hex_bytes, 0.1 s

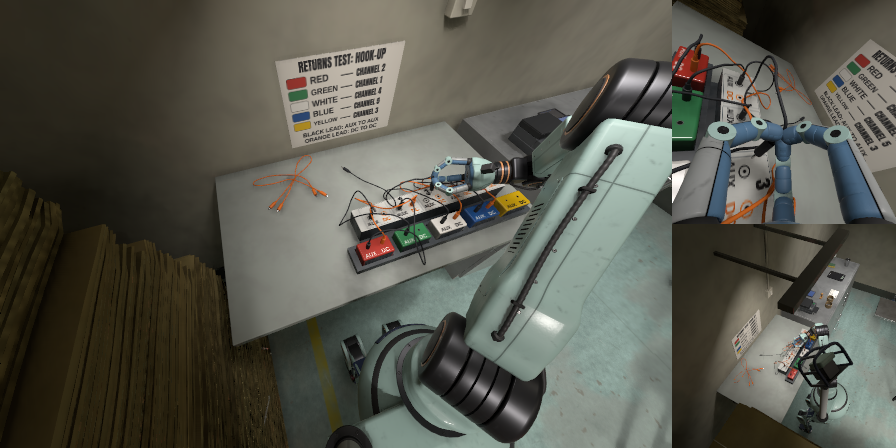R 278 477 459, -95 28 16, 14 -11 98, 0, tips 0 -10 134, 2 4 134, -8 3 133. Base. Camera 1503, 0 85 53, 100 0 0

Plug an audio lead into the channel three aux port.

7EC806801800800800FFF800800800800800800800800800800800800
